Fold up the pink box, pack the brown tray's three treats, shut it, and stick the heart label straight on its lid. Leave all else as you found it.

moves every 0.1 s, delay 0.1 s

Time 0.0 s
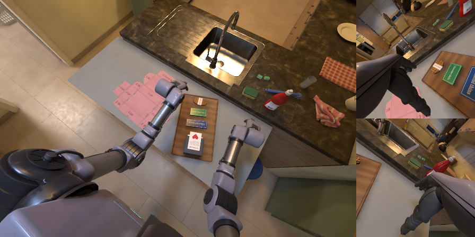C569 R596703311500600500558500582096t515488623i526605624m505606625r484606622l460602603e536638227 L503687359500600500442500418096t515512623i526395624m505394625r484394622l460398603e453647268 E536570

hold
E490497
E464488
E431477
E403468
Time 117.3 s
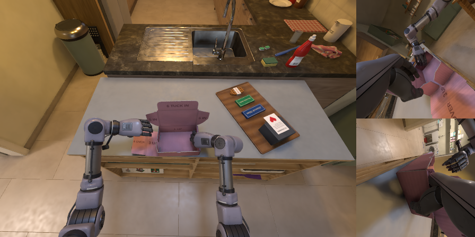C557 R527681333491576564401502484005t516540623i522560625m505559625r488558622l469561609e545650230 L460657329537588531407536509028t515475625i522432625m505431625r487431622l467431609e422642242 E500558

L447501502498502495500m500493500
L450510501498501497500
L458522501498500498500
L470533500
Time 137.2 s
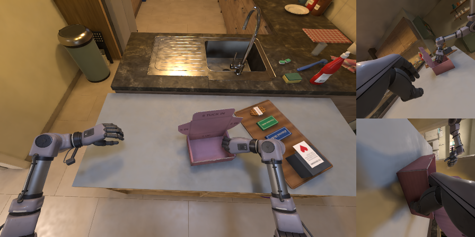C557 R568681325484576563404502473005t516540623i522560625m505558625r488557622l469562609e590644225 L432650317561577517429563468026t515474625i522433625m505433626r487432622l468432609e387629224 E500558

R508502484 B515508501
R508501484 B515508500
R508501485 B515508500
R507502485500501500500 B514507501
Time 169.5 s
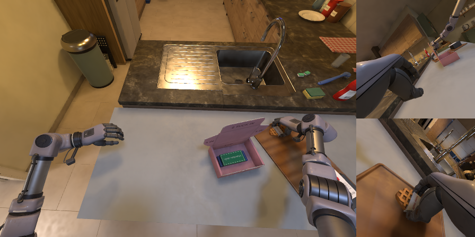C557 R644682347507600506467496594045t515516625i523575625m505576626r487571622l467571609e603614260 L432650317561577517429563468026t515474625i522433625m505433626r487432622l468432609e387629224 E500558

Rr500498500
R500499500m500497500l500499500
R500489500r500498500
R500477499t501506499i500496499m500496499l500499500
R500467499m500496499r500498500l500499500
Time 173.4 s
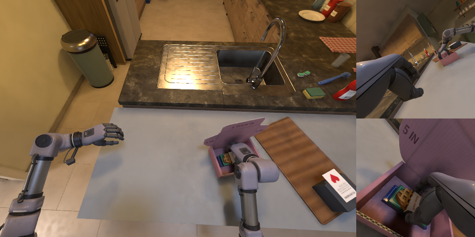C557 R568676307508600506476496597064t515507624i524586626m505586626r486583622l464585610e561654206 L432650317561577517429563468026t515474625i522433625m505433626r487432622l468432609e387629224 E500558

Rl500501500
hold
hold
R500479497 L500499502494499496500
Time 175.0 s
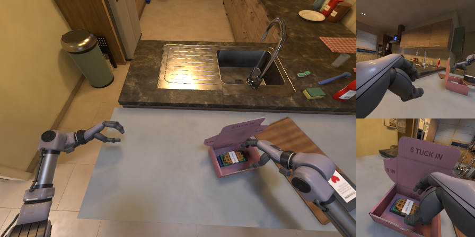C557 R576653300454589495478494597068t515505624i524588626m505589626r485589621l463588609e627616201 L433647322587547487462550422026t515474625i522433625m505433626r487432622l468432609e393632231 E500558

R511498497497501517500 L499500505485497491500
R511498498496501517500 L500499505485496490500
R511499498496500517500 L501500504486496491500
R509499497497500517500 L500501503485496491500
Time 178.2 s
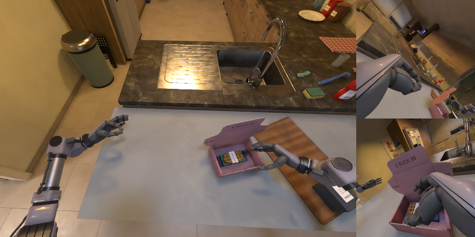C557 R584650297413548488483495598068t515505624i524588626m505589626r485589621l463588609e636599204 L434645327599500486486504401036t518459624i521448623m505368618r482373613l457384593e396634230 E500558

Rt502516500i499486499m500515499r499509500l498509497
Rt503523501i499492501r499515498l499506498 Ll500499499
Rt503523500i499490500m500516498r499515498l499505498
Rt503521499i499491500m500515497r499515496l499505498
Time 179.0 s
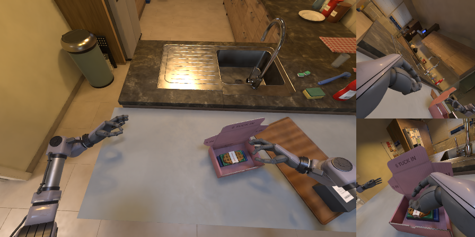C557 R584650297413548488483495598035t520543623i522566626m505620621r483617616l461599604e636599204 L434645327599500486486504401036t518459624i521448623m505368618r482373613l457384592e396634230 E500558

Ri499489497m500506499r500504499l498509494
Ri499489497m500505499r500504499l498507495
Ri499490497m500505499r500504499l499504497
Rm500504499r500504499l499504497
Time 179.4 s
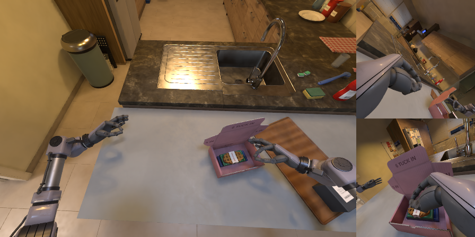C557 R584650297413548488483495598034t520543623i521555624m505628620r482624614l459607600e636599204 L434645327599500486486504401036t518459624i521448623m505368618r482373613l457384592e396634230 E500558

Rr500503499l499504497
Rl499504497 B499495502
Rl499504496 B498486504
Rl499504496 B496476508
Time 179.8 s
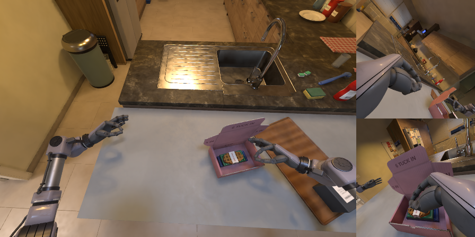C557 R584650297413548488483494598036t520541624i521553624m505631619r482627613l458612596e636599204 L433645327599501486486504401036t518459624i521448623m505368618r482373613l457384592e395634230 E500558

Rl499504496 B495467511
L501500500 B494458514
B492451516
Rl499504496 B491445518
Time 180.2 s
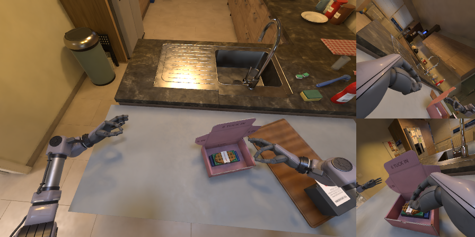C557 R584650297413548488483495598036t520541624i521553624m505632619r482627613l458613595e634599204 L433645327599500486486504401036t518459624i521448623m505368618r482373613l457384592e393634231 E500558

B491439519
Rl499504496 B491436520
B491434521
B490434522
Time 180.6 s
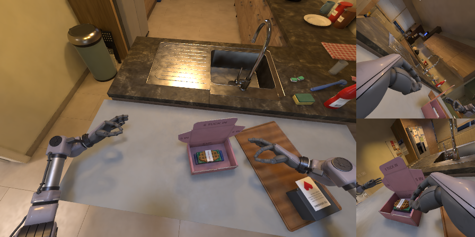C557 R584650297413548488483495598036t520541624i521553624m505632619r482627613l457615594e636599204 L433645327599500486486504401036t518459624i521448623m505368618r482373613l457384592e396634230 E500558

B490434522
B491436521
B491439520
B492444518
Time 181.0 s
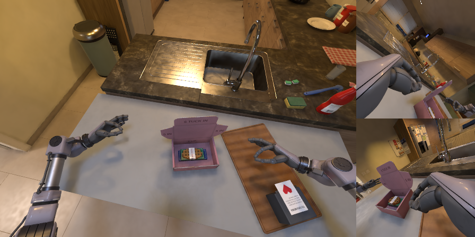C557 R584650297413548488483495598036t520541624i521553624m505632619r482627613l457615593e633599204 L433645327599500486486504401036t518459624i521448623m505368618r482373613l457384592e392634232 E500558

B493451516
B493457514
B495467511
B496477508
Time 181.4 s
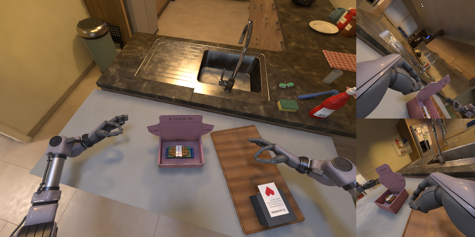C557 R585650297413548488483495598036t520541624i521553624m505632619r482627613l457616593e634599204 L434646327599500486486504401036t518459624i521448623m505368618r482373613l457384592e394634231 E500558

B498486505
hold
hold
hold
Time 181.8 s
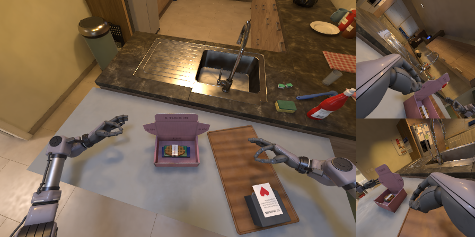C557 R584650297413548488483495598036t520541624i521553624m505632619r482627613l457616593e636599205 L434645327599500486486504401036t518459624i521448623m505368618r482373613l457384592e396634230 E500558

hold
hold
hold
hold
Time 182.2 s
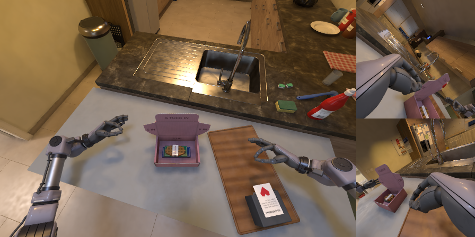C557 R584650297413548488483495598036t520541624i521553624m505632619r482627613l457616593e636599204 L433645327599500486486504401036t518459624i521448623m505368618r482373613l457384592e396634230 E500558

R486499514499500506500 L506500503
R472498529498500511500 L512500506
R465497536498500513500 L513499508
R466497536498500512500 L514499509
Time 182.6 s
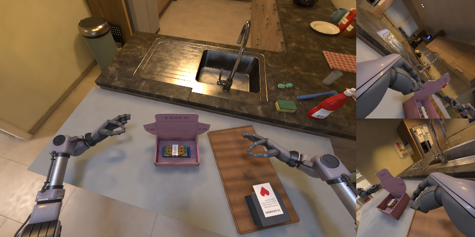C557 R576649305409538487484495599036t520541624i521553624m505632619r482627613l457616592e629613207 L437645328599500486486504401036t518459624i521448623m505368618r482373613l457384592e398635231 E500558

R467498535497501512500 L515500508
R467498535497501513500 L515500507
R466498534498500513500 L514499507
R466497535498500512500 L514499508
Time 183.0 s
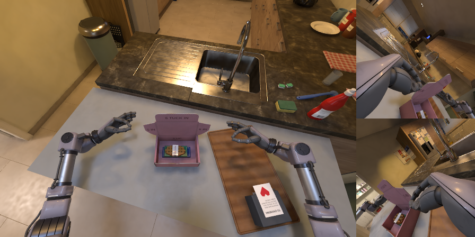C557 R561647321403519486485496599036t520541624i521553624m505632619r482627613l457616592e610633220 L443645332599500486486504401036t518459624i521448623m505368618r482373613l457384592e403637234 E500558

R467497535498501512500 L514500508
R469498532498501512500 L513500507
R481499519498501507500 L508500504
hold
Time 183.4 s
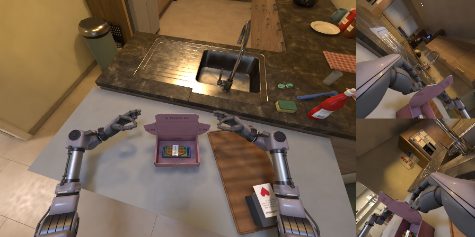C557 R549645334401502485485496599036t520541624i521553624m505632619r482627613l457616592e592640235 L448645335599500486486504401036t518459624i521448623m505368618r482373613l457384592e407639237 E500558

hold
R501501499
R499500500
hold
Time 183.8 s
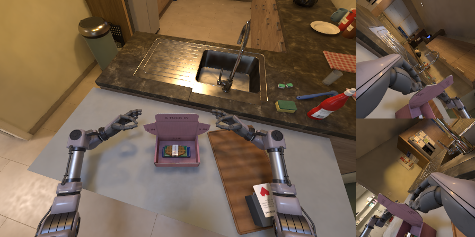C557 R547645335401501486486497599036t520541624i521553624m505632619r482627613l457616592e590640237 L449645335599500486486504401036t518459624i521448623m505368618r482373613l457384592e408639237 E500558

hold
L499500500
hold
hold
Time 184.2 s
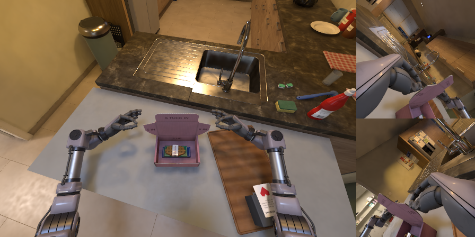C557 R547645335401501486486497599036t520541624i521553624m505632619r482627613l457616592e590641237 L449645335599500486486504401036t518459624i521448623m505368618r482373613l457384592e408639237 E500558

hold
R494500500 L507500500
R487500501 L514500501
R487500500 L514500500
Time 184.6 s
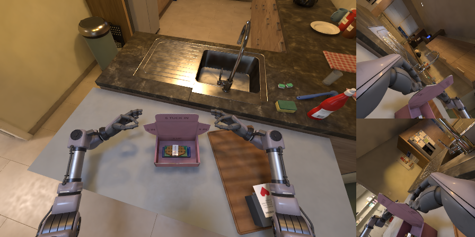C557 R545645335401501486486497599036t520541624i521553624m505632619r482627613l457616592e589641237 L451645335599500486486504401036t518459624i521448623m505368618r482373613l457384592e409639237 E500558

R489500499 L512500498
R491500498 L509501497
R493500496 L507500496
R496500492500503500500 L504500492500496500500
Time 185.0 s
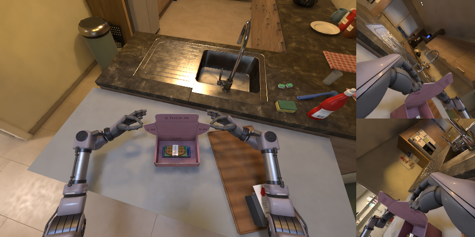C557 R540645335401501486486497599036t520541624i521553624m505632619r482627613l457616592e586643236 L455645335599500486486504401036t518459624i521448623m505368618r482373613l457384592e412641236 E500558

R497501488500507501500 L502501487500492500500
R496501484500511501500t501506497 L504501484499488500500t501493497
R495501483500515501500t501506497 L505501484500485499500
R494501483500517501500t501506497 L507501483500483499500t501494497
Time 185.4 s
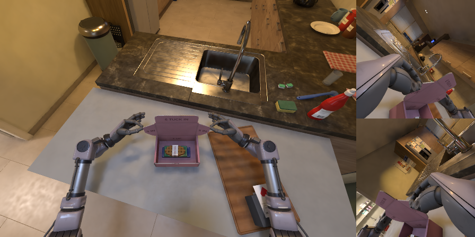C557 R540645330400500499499497600034t520543623i521554624m505632619r482627613l457616592e586646226 L456645330600501500500503400034t518457623i521447624m505368618r482373613l457384592e411644226 E500558

R493500483500517501500t502508496 L508501483500483499500t502493497
R490500482500517501500t502509496i499492497 L510500482500483499500t502492496i499507497
R486499483502515501500t502511495i499487494 L513499483502486499500t502491496i499512494
R484499485507510501500t501509496i499486493 L516500485507491499500t501494498i499514493
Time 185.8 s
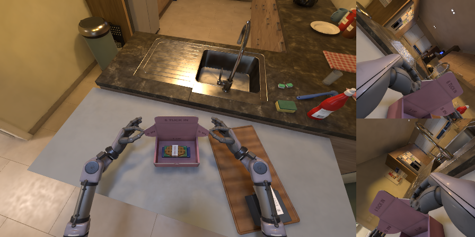C557 R537646324403499524524497597032t521546621i521554624m505632619r482627613l457616592e581650208 L459646324597500525525503403033t518456622i521447623m505368618r482373613l457384592e415649208 E500558

R483501488511504501500t500502501i499487494 L517501488511496499500t501498500i499511495
R485501493514499500500t500499502i499492497 L515502493514501500500t500499500i499507497
R488502496516496499500i500495498 L512502496516504501500t501496499i500504498
R491501499516495498500i500496498 L508501499517505501500i500502499
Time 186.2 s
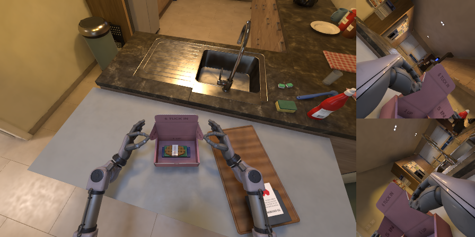C557 R531646319404495529529483594033t521542623i521550622m505632619r482627613l457616592e573652201 L465646319596495529529517406034t518459623i521451622m505368618r482373613l457384592e422651201 E500558

R493501500517494498500i500497499 L507501501517506502500t500496499
R494500501516493497500 L506500502516507503500
R496499502515492496500 L505499502515509504500
R496499502514491495500i500497498 L504499502514509506500
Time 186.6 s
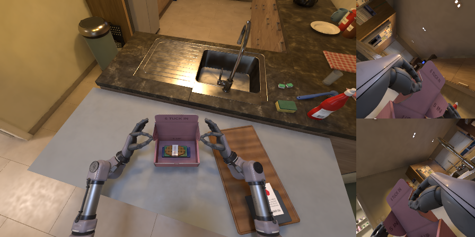C557 R528646319402492517519457588036t521540624i521551623m505632619r482627613l457616592e577651209 L468646319598492517519543412036t517460624i521449623m505368618r482373613l457384592e420650209 E500558

R496499503514491494500 L504499503513509506500
R496500503514490493500 L504500503513510506500
R497500504513490493500t500504498 L504500504513510507500
R498499503511490492500 L503499504512510508500
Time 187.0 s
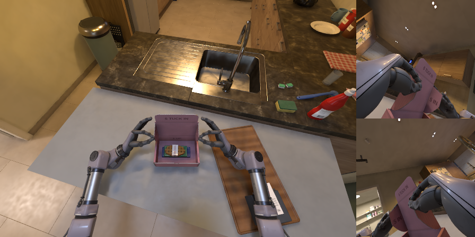C557 R526646319400499502502438578036t521540624i521552623m505632619r482627613l457616592e578650220 L470646319600499502503562421036t517460624i521449622m505368618r482373613l457384592e419649220 E500558

R498499502510490490500 L502499503511510510500
R499499502510490489500i500496499 L501499502510510511500
R500498502509490489500 L500498502509510511500
R499498502509490489500 L500498502509510511500
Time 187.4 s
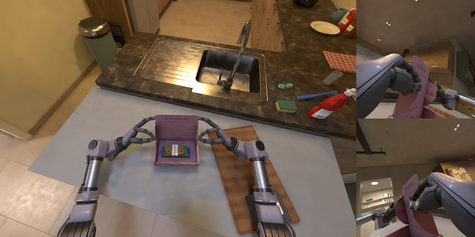C557 R526646320402514488482428567037t521540624i521551623m505632619r482627613l457616592e578647230 L471646320598514488482572434036t517460624i521449622m505368618r482373613l457384592e419646231 E500558

R499498502508490490500t500505499 L501498502508509510500
R499499501505494493500 L501499500505506507500
R500499500
L500500499m500501501
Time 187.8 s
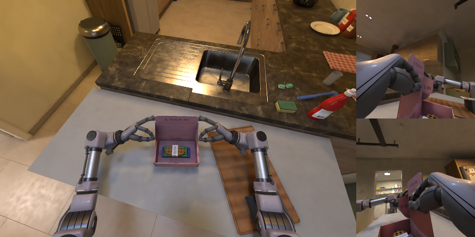C557 R525646320406527479466425557037t520539624i521550622m505632619r482627613l457616592e578644238 L471646320594527480466575443036t517460624i521449622m505368618r482373613l457384592e419643238 E500558

Lm500502501
Lm500501501
Lm500501500
L501500500
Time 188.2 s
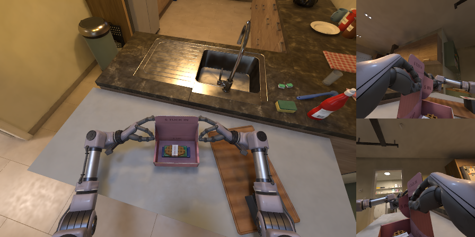C557 R526646320406527479466425557037t520539624i521550623m505632619r482627613l457616592e578644238 L470646320594527479466575443036t517460624i521450622m505368619r482373613l457384592e419643238 E500558

L502500500
hold
Lm500499500
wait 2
R499504494507497496500 L500504494507503504500
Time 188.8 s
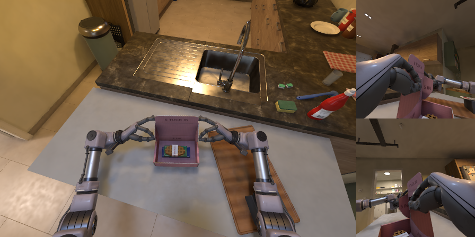C557 R526646320406527479466425557037t520539624i521550623m505632619r482627613l457616592e578644238 L471646320594527480466575443036t517460624i521450622m505368618r482373613l457384592e420643238 E500558

R498509488513495493500 L500509489513505507500m500501500
R498512486516496492500 L500511487516505507500
R499513486517497494500 L500512487517504506500
R500514486518498496500 L500514487518502504500m500502501
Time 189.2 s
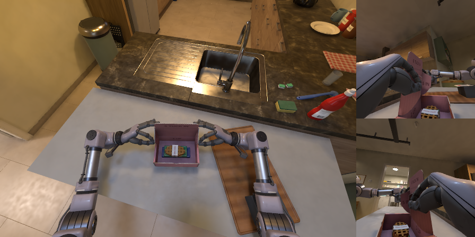C557 R525650315410540481456419540037t520539624i521550623m505632618r482627613l457616592e578645237 L471650315590539480456581461036t517460624i521449622m505368618r482373613l457384592e419643238 E500558

R499514487518499497500m500499500 L501514487518501503500m500502502
R499513489516498493500m500498500 L501514489516502507500m500503503
R499513491514498489500m500497500 L501513491514503511500
R499512494511498486500m500497501 L501512493512503513500
